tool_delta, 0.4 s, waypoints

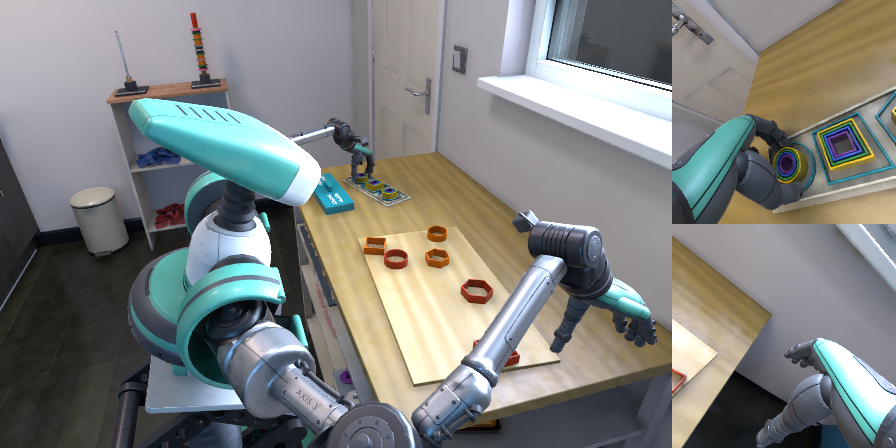R 359 502 505, 0 100 0, 97 0 25, 96, tips 15 -12 123, 21 106 124, 4 106 125, -13 107 122, -28 104 102. L 60 668 1514, -5 100 0, -72 -4 -70, 47, tips 15 -14 124, 24 -76 125, 7 -77 125, -10 -40 64, -21 -39 57. Base. Camera 696, -2 50 87, 100 5 0

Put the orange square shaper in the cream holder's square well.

R500500500 L504505476500500502514t500507500i500489500m500491500r500500502l500500502 B500500500
